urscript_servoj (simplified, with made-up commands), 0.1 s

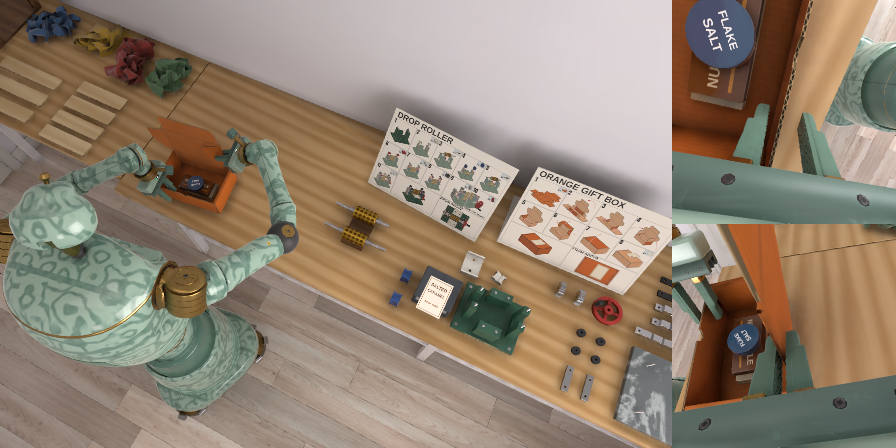R joints 65 33 -61 76 133 -72 -46, 556 -68 144, 3 85 -53, 100 -3 1, 6. L joints 48 27 -53 110 100 -120 12, 415 80 62, -1 -26 -96, -100 3 0, 30. Torso joints 363. Base. Camera -140 -699 1527, 38 13 -92, 28 -96 -2
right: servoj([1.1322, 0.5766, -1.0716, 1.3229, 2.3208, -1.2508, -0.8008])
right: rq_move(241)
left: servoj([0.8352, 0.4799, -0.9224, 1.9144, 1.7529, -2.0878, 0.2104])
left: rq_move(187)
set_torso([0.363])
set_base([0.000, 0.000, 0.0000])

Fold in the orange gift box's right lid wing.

right: servoj([1.1296, 0.5795, -1.0721, 1.3286, 2.3131, -1.2412, -0.7971])
right: rq_move(255)
left: servoj([0.8447, 0.4815, -0.9234, 1.9154, 1.7656, -2.0914, 0.2159])
